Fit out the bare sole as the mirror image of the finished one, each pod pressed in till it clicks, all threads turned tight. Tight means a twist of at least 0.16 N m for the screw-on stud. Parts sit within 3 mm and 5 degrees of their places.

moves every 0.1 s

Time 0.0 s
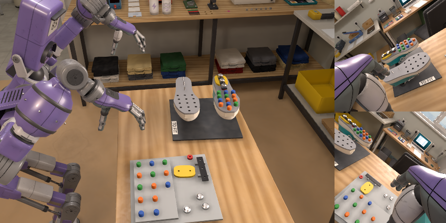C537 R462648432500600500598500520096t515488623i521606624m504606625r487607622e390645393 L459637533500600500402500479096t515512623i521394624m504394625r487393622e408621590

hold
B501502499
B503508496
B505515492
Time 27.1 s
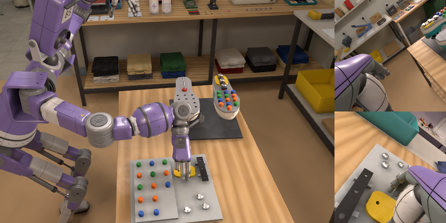C537 R512720454500600500501500400065t515507624i523587625m506587625r490540566e440672454 L443637632500600500400500490096t515512623i521394624m504394625r487393622e383645662

R500504500
R500502500
hold
R500502500
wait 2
Rt500504500i500496500m500496500
Rt500505500i500495500m500495500
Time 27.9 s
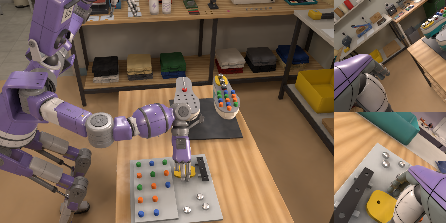C537 R512721454500600500501500400065t515507624i523586625m506587625r490540566e440672454 L443637632500600500400500490096t515512623i521394624m504394625r487393622e383645662

Ri500495500
Rt500505500i500495500m500495500
Rt500505500i500495500m500495500
Ri500495500m500495500
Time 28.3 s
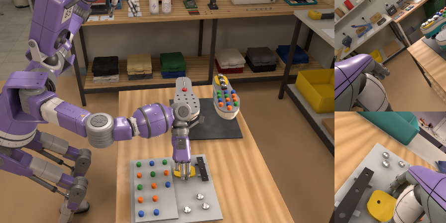C537 R512721454500600500501500400055t515511624i523581625m506581625r490540566e440672454 L443637632500600500400500490096t515512623i521394624m504394625r487393622e383645662

Rt500505500i500495500m500495500
Rt501500500i500495500m500501500
Rt500501500i500499500m501500500
Rt501506500i500498500m500498500r500500499
Rt500509500m500496500r500500497
Ri500497500
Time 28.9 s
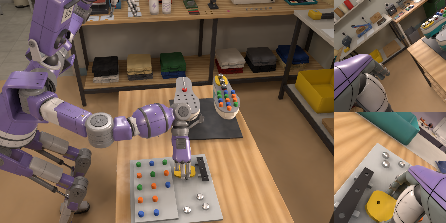C537 R512721454500600500501500400052t515512625i524579626m506579625r490540564e440672454 L443637632500600500400500490096t515512623i521394624m504394625r487393622e383645662

Ri500496499m500496499r500500497
R500502500m500495499r500500497
hold
R500501500r500500497
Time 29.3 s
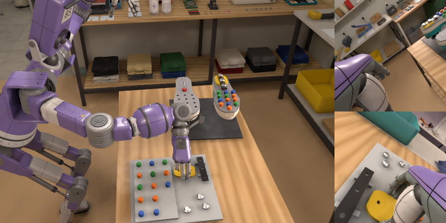C537 R512721454500600500501500400052t515512625i524579625m506579625r490540561e440672454 L443637632500600500400500490096t515512623i521394624m504394625r487393622e383645662

R500498500
R500494500
R500486500t501508499r500501498
R500479504500497500500
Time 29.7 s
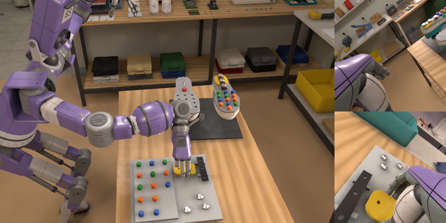C537 R512717454500600500501500400052t515512625i524579625m506578625r490541558e440671454 L443637631500600500400500490096t515512623i521394624m504394625r487393622e383645662

R500473518500490500500
R501467530500484500500e499483499
R501465535500482500500e501481502
R501464536500481501500
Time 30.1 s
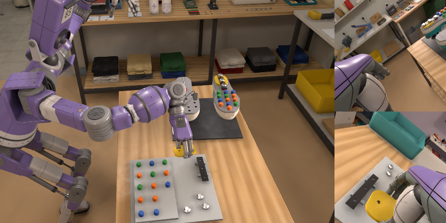C537 R512703467500600500525500403052t515512624i524579625m506578625r490541557e440664454 L443637632500600500400500490096t515512623i521394624m504394625r487393622e383645662

R501464538500481501500
R501464537500481500500
R501464537500481500500
R501465539500481500500
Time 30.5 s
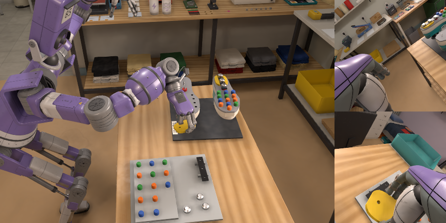C537 R513686483500600499552500414052t515512624i524579625m506578625r490541557e442657458 L443637631500600500400500490096t515512623i521394624m504394625r487393622e383645662

R501472542501481500500e505483516 Le500500500
R502480545501481500500e505487517
R502488548500481500500e507492521
R502494551500481500500e507497522
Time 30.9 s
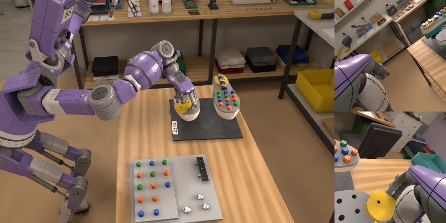C537 R513679504500600499574500433052t515512624i524579625m506578625r490541557e445652466 L443637631500600500400500490096t515512623i521394624m504394625r487393622e383645662

R501497552500481500500e508497525
R501497551501481500500e507497525
R501497551501481500500e506497526
R501497552500481500500e504497527
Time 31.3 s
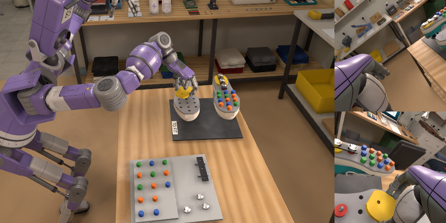C537 R514677526499600500590500457052t515512624i524579625m506578625r490541557e448651477 L443637631500600500400500490096t515512623i521394624m504394625r487393622e383645662

R502498553500481499500e504496530
R502499552501481500500
R501500550501482500500
R501503547500482499500
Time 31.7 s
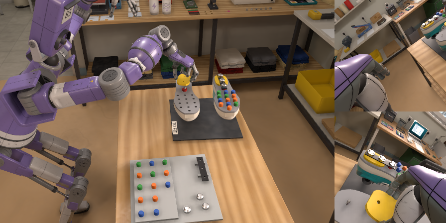C537 R515677549499600500599500485052t515512624i524579625m506578625r490541557e449650491 L443637631500600500400500490096t515512623i521394624m504394625r487393622e383645662

R501509539500481499500
R501513526501484500500
R501509512501491500500
hold
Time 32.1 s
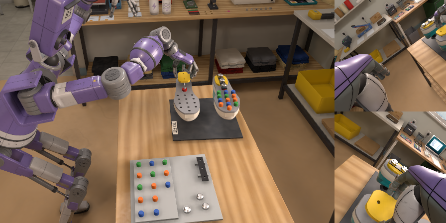C537 R516681559500600500600500504052t515512624i524579625m507578625r490541557e450653498 L443637631500600500400500490096t515512623i521394624m504394625r487393622e383645662

R499500500
hold
hold
R500501499500499500500
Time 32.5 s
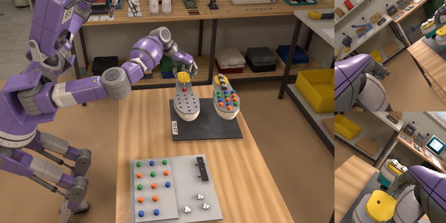C537 R515681559500600500600500504052t515512624i524579625m507578625r490541557e450653497 L443637632500600500400500490096t515512623i521394624m504394625r487393622e383645662

R499502499
R499503500
R500505500
R500506500
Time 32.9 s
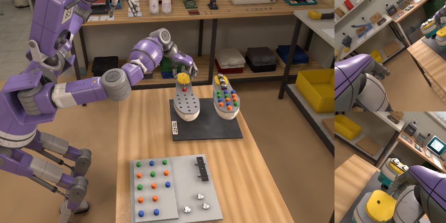C537 R515683559500600500600500505052t515512624i524579625m507578625r490541557e450654496 L443637632500600500400500490096t515512623i521394624m504394625r487393622e383645662

R500505500
R500505500
R500505500
R500505500
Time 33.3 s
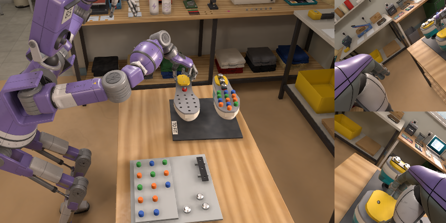C537 R515685559500600500600500505052t515512624i524579625m507578625r490541557e450655496 L443637632500600500400500490096t515512623i521394624m504394625r487393622e383645662

R500505500
R500506500
R500505500
hold
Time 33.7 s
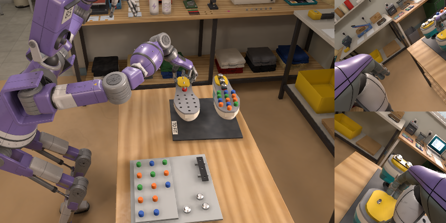C537 R515687559500600500600500505052t515512624i524579625m507578625r490541557e450656495 L443637631500600500400500490096t515512623i521394624m504394625r487393622e383645662

R500500500
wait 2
Rt500505500i500498501m500497500r500501500
Rt500501500i500499500m500499500r500501500
Rt500499500i500501500m500501500r500499500
Rt500499500m500502500r500499500
Rt500498500i500502500m500502500
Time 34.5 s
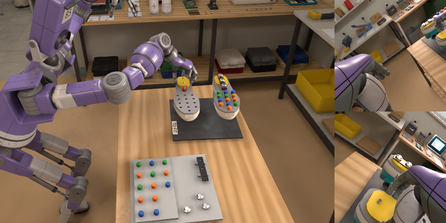C537 R515687559500600500600500505055t515510624i524580625m507580625r490541557e450656495 L443637631500600500400500490096t515512623i521394624m504394625r487393622e383645662

Rt500497500i500503500m500503500
Rt500495500i500506500m500506500r500500502
Rt500497500m500506500r500499505
Rt500499500r500499506
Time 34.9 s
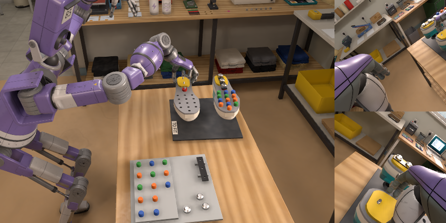C537 R515687559500600500600500505065t515506624i524586625m507586625r490540561e450656495 L443637631500600500400500490096t515512623i521394624m504394625r487393622e383645662

Rr500500505
Rr500500504
hold
hold
hold
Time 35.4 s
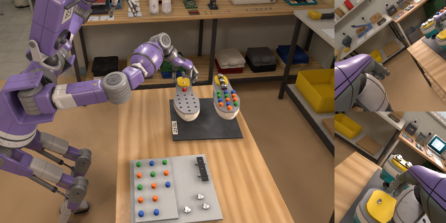C537 R515687559500600500600500505065t515506624i524586625m507587625r490540566e450656495 L443637631500600500400500490096t515512623i521394624m504394625r487393622e383645662

R500498500
R500493500
R500487496500499500500e499489498
R502481485
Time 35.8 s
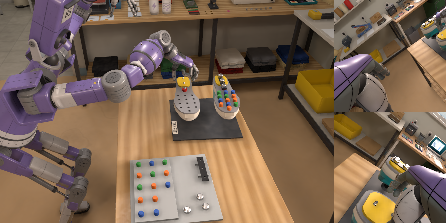C537 R515683557500600500600500506065t515506624i524586625m507587625r490540566e450654495 L443637632500600500400500490096t515512623i521394624m504394625r487393622e383645662

R504481470
R506488456
R507495448500499500500
R508500444
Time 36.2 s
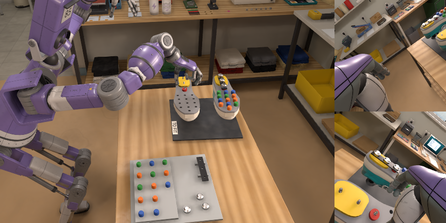C537 R518679537500600500600500506065t515506624i524586625m507587625r490540566e449653481 L443637631500600500400500490096t515512623i521394624m504394625r487393622e382645662

R508502445e492504460
R507502446e490503462
R507503446500499500500e490505466
R507503446e489506468
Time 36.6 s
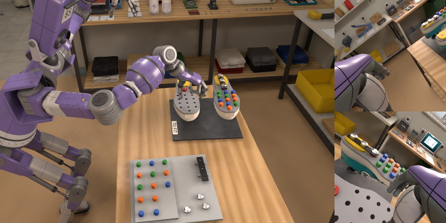C537 R521680513501600500600499508065t515506624i524586625m507587625r490540566e445656464 L443637631500600500400500490096t515512623i521394624m504394625r487393622e382645662

R508504445e487505470 Le500500500
R507511447
R507517450500499500500
R506527452
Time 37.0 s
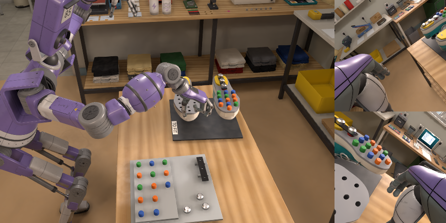C537 R524686490500600500600500509065t515506624i524586625m507587625r490540566e439660452 L443637631500600500400500490096t515512623i521394624m504394625r487393622e382645662

R507528454
R507530453
R506529455e489511485
R506529453500499500500e490509487
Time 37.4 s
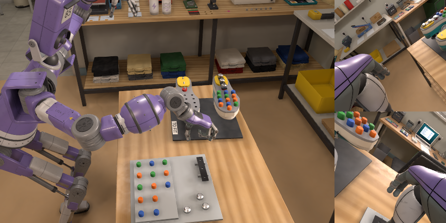C537 R526699470500600500600500509065t515506624i524586625m507587625r490540566e434666444 L443637631500600500400500490096t515512623i521394624m504394625r487393622e382645662

R506529456
R505528463
R503523474
R501513487
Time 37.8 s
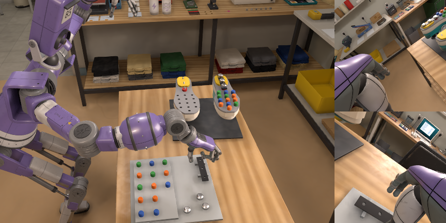C537 R528710455500600500600500510065t515506624i524586625m507587625r490540566e431670441 L443637631500600500400500490096t515512623i521394624m504394625r487393622e383645662

hold
hold
hold
hold
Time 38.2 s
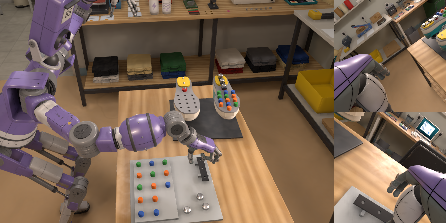C537 R528710455500600500600500510065t515506624i524586625m507587625r490540566e431671441 L443637631500600500400500490096t515512623i521394624m504394625r487393622e383645662

R502507500t500504500i500496500m500496500
R503514500499499500500t500505500i500495500m500495500
R502515501i500495500m500495500
R501513500500500500500t500504500i500495500m500495500
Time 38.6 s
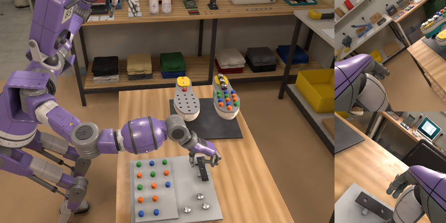C537 R529715456500600500599500511055t515511624i524581625m507582625r490540566e432673442 L443637632500600500400500490096t515512623i521394624m504394625r487393622e383645662

R500511500t500504500i500495500m500495500
R500510500t500504500i500495500m500495500
R500508500t500504500i500495500m500495500
R500506499t500504500i500495500m500495500
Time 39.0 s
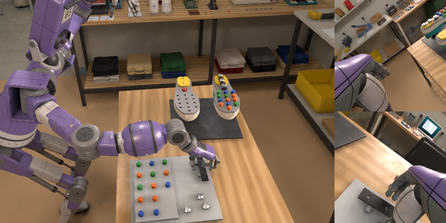C537 R529719456500600500599500510044t515516624i524575625m507575625r490540566e431675442 L443637631500600500400500490096t515512623i521394624m504394625r487393622e383645662

R500504500t500504500i500495500m500495500
R500502500t500504500i500495500m500495500
Rt500504500i500495500m500495500
Rt500505500i500495500m500495500
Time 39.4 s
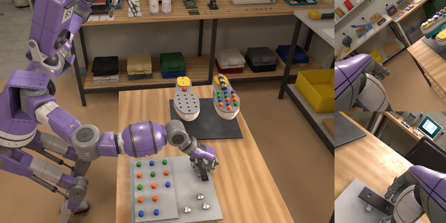C537 R529720455500600500599500510033t515520624i524568625m506569625r490540566e431675442 L443637632500600500400500490096t515512623i521394624m504394625r487393622e383645662

Rt500505500i500495500m500495500
Rt500505500i500495500m500495500
Rt500505500i500495500m500495500
Rt500505500i500495500m500495500
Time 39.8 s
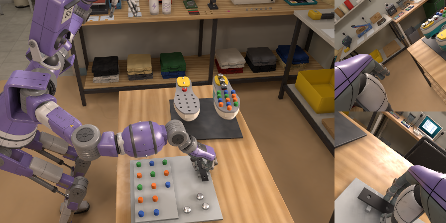C537 R529720455500600500599500510022t515526625i524562626m506563625r490540566e431675442 L443637631500600500400500490096t515512623i521394624m504394625r487393622e383645662

Rt500501500i500495500m500495500
Rt500505499i499498499m500499499
Rt500511497i499497498m500497498r500500498
Rt501517495i499495498m499495497r500500497
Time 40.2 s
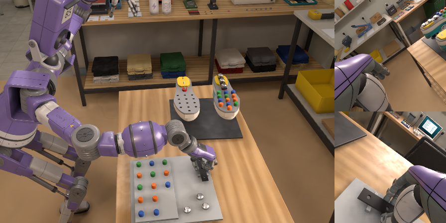C537 R529720455500600500599500510020t515527624i524562625m507562625r490540565e431675442 L443637631500600500400500490096t515512623i521394624m504394625r487393622e383645662

Ri499494498r500500497
R500497500i499492498m499493497r500500497
R500493500t501514497m500492497r500500497
R500487500r500500497
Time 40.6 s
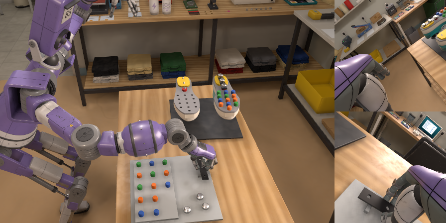C537 R529718455500600500599500510019t515527624i524561625m506562625r490540561e431675442 L443637631500600500400500490096t515512623i521394624m504394625r487393622e383645662

R500481502
R498473514r500501497e501486500
R496465528500501500500
R495461534
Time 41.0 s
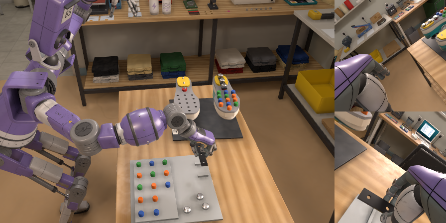C537 R528705464500600500600500509019t515527625i524561625m507562625r490541558e432669442 L443637631500600500400500490096t515512623i521394624m504394625r487393622e383645662

R495460536500501500500t502515496r500501498
R495460536
R495461536500501500500
R495464539
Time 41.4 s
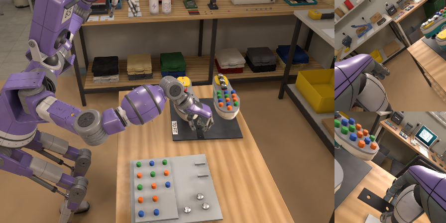C537 R526688479501600500600499508019t515527625i524561625m506561625r490542556e435663447 L443637631500600500400500490096t515512623i521394624m504394625r487393622e383645662

R494469543500501501500e511482519
R493482547500501501500e510487519
R493492551500501500500e510492520
R493497553
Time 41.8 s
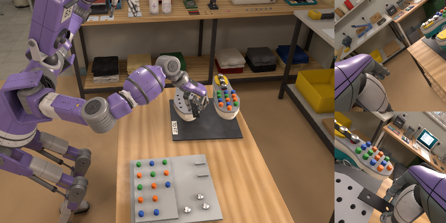C537 R523680501500600500600500506019t515527625i524561625m506561625r490542556e441657455 L443637631500600500400500490096t515512623i521394624m504394625r487393622e382645662

R493496554500501500500
R492497555
R492496553501501500500
R492497554501501500500e510492535 Le500500499
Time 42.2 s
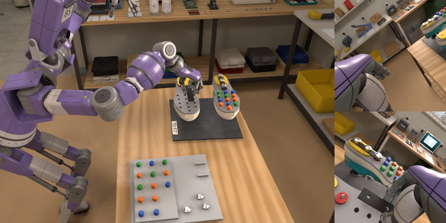C537 R520679525500600500600500505019t516527625i524561625m506561625r490542556e446655469 L443637631500600500400500490096t515512623i521394624m504394625r487393622e382645662

R493498553500501500500e508491537
R493498553500501500500e507493540
R492500553e505495541
R493509543500501500500e503501533
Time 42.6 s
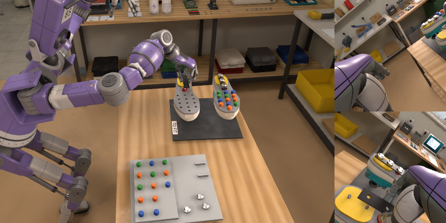C537 R516679548500600500600500503019t516527625i524561625m507561625r490542556e449652486 L443637632500600500400500490096t515512623i521394624m504394625r487393622e382645662

R496515528e502505521
R498511515
R500504504
hold
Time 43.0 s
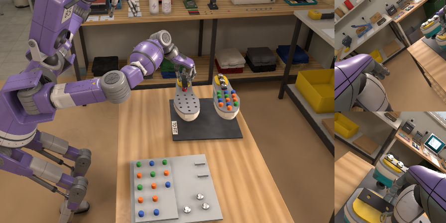C537 R516683554500600500600500503019t516527625i524561625m506561625r490542556e450653492 L443637631500600500400500490096t515512623i521394624m504394625r487393622e382645662

hold
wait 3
R499501500
R499502500500499500500
R500504500
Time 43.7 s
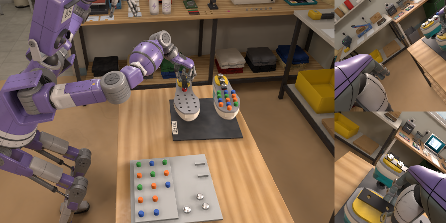C537 R516683554500600500600500503019t516527625i524561625m507561625r490542556e450654492 L443637632500600500400500490096t515512623i521394624m504394625r487393622e382645662

R500504500
R500505500t501515496m499494498r500501500
R500505500
R500505500
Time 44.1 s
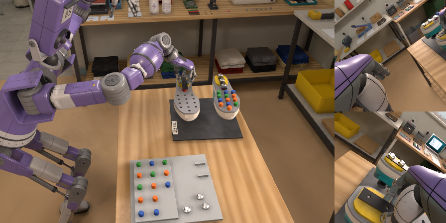C537 R516685554500600500600500504019t515527625i524561625m506562625r490543556e450655491 L443637632500600500400500490096t515512623i521394624m504394625r487393622e382645662

R500503500
R500500500
hold
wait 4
Rt501510497i499495498m500496498
